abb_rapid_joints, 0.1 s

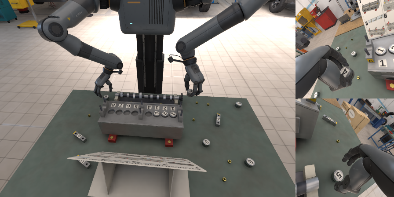R joints 66 45 -138 127 -164 87 -4, 213 -274 57, 0 1 -100, 71 -71 0, 60, tips 17 9 123, 27 85 125, 6 85 125, -13 40 67. L joints 91 72 -127 144 -150 79 -38, 322 244 199, 0 0 -100, -83 -56 0, 28, tips 17 -26 123, 26 -70 125, 6 -70 124, -14 -43 56. Torso joints 832. Base. Camera 917 85 704, -72 -8 -69, -9 100 -2
T_ROB_R: MoveAbsJ [66.2,44.8,-137.9,126.8,-163.8,87.4,-3.5], vmax, fine, tool0;
T_ROB_R: g_MoveTo 59.9;
T_ROB_R: Set_thumb [17.1,8.5,123.4];
T_ROB_R: Set_index [27.0,84.6,124.6];
T_ROB_R: Set_middle [5.6,85.3,124.7];
T_ROB_R: Set_ring [-13.1,40.3,66.6];
T_ROB_L: MoveAbsJ [91.5,72.1,-127.5,143.6,-150.0,78.7,-38.4], vmax, fine, tool0;
T_ROB_L: g_MoveTo 27.5;
T_ROB_L: Set_thumb [17.1,-25.7,123.2];
T_ROB_L: Set_index [25.6,-69.9,124.8];
T_ROB_L: Set_middle [5.6,-69.6,124.4];
T_ROB_L: Set_ring [-13.5,-42.5,56.1];
Set_torso [832.1];
Set_base [0.0,0.0,0.0];

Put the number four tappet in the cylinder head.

T_ROB_R: MoveAbsJ [66.2,44.7,-137.9,126.9,-163.7,87.6,-3.5], vmax, fine, tool0;
T_ROB_R: g_MoveTo 60.0;
T_ROB_R: Set_thumb [17.3,8.6,123.5];
T_ROB_R: Set_index [26.8,84.8,124.6];
T_ROB_R: Set_middle [5.6,85.6,124.7];
T_ROB_R: Set_ring [-13.2,40.4,66.4];
T_ROB_L: MoveAbsJ [94.3,63.5,-120.6,140.2,-142.7,78.3,-42.6], vmax, fine, tool0;
T_ROB_L: g_MoveTo 12.2;
T_ROB_L: Set_thumb [18.1,-36.7,120.2];
T_ROB_L: Set_index [25.6,-63.9,122.9];
T_ROB_L: Set_middle [5.6,-63.6,122.4];
T_ROB_L: Set_ring [-13.4,-42.6,56.0];
